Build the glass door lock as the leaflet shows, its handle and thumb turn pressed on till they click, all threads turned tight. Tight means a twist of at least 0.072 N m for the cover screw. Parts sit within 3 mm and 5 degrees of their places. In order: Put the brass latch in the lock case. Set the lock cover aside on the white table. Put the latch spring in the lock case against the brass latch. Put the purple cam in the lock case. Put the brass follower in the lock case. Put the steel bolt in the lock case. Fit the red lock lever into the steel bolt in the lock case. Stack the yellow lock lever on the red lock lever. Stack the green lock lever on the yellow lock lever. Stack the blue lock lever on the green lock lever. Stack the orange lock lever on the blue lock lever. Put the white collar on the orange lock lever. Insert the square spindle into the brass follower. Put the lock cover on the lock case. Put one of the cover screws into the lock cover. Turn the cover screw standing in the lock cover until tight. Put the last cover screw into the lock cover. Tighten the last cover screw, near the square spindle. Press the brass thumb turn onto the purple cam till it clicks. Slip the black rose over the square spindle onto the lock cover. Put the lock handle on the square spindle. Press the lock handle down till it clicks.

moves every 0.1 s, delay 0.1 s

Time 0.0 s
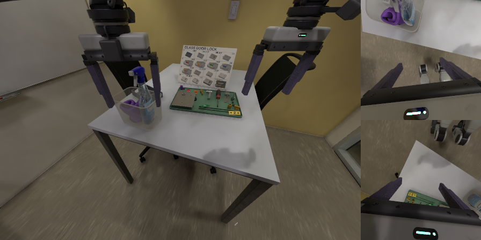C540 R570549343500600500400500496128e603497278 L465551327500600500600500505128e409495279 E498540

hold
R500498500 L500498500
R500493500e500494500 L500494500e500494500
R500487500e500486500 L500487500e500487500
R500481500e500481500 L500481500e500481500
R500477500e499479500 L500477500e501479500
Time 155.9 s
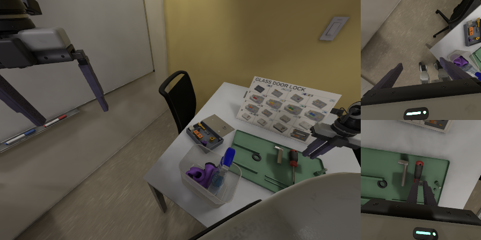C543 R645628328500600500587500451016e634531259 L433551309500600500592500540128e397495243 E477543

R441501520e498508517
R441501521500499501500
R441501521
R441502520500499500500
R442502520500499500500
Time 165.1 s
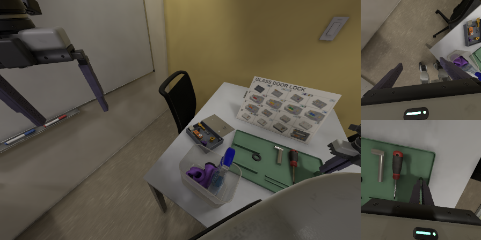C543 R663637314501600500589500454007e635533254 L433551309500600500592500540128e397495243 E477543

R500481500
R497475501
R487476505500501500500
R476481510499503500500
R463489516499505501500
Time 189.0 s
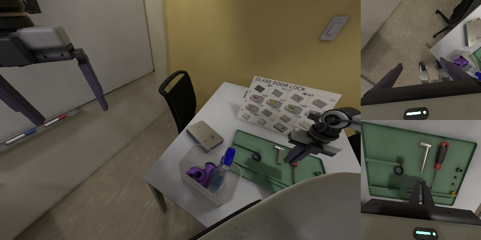C543 R619629322500600499588499452008e634527255 L433550309500600500592500540128e398494243 E477543

R449496534
R449497533500499500500
R450497533
R450497533
R450496534
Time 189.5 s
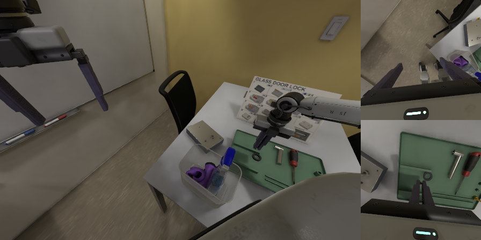C543 R591627340500600499588500453008e630536277 L433550309500600500592500540128e397494243 E477543

R449496534501499501500
R449496534
R449497533500499500500e467512542
R449497533
R449496534501499500500
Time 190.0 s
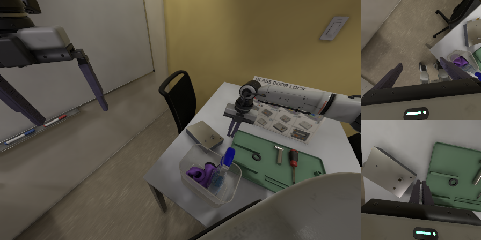C543 R563626358500600499589500454008e615545301 L433550309500600500592500540128e397495243 E477543

R450497534
R450496534
R450498533
R457502528501499500500
R466508522
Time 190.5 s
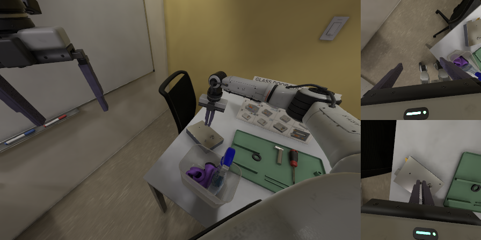C543 R536624376500600499589500455008e589550319 L433551309500600500592500540128e397494243 E477543

R480516514
R491521508
R497519503
R499513500
R500507499
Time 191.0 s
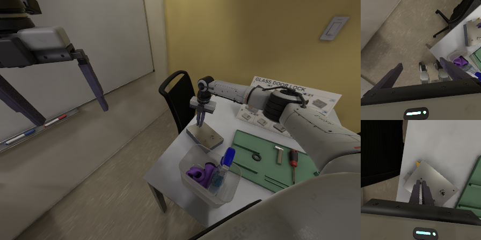C543 R528633381500600500590500456008e575554323 L433550309500600500592500540128e397494243 E477543

hold
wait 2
R500500501
R501500503
R502500504
R502500505
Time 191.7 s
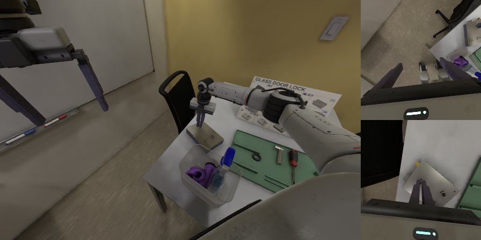C543 R528634381500600500590500456008e575555323 L433551309500600500592500540128e397495243 E477543

R502501504
R501502502500500499500
R501504501
R500504500
R500504500
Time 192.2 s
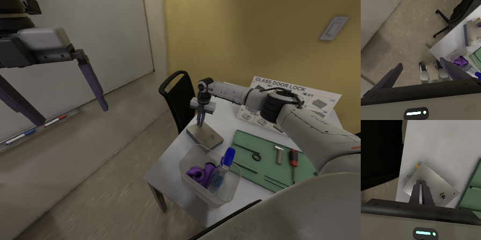C543 R529635383501600500590499456008e573555324 L433551309500600500592500540128e397495243 E477543

R500504500
R500504500
R500504500
R500503500
R500503500
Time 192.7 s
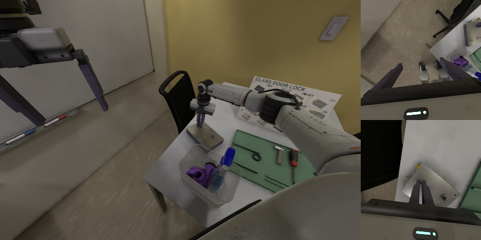C543 R529637383501600500590499456008e573556324 L433551309500600500592500540128e397495243 E477543

R500504500
hold
R500501500
hold
hold
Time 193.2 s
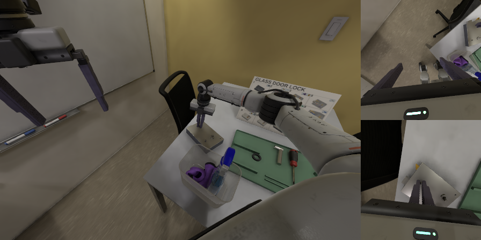C543 R529637383501600500590499456008e573556324 L433551309500600500592500540128e397495244 E477543

hold
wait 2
R500501500500522501500
R500501500500544501500
R500500500500553501500
R500500500499553500500
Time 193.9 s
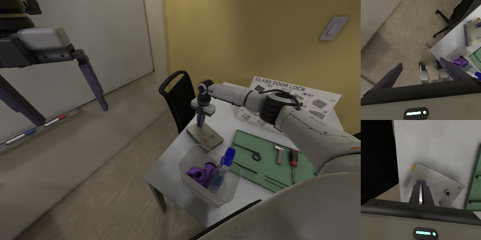C543 R529637383500600500571500430008e573556323 L433550309500600500592500540128e397495243 E477543

R500500500499553500500
R500500500500553500500
R500500500500553500500
R500500500499550500500
R500500500499532500500
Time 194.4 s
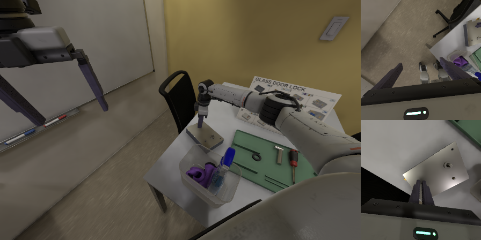C543 R529637383500600500480500402008e573557323 L433550309500600500592500540128e397495243 E477543

hold
hold
hold
R500500500500500500510
R500500500500500500506
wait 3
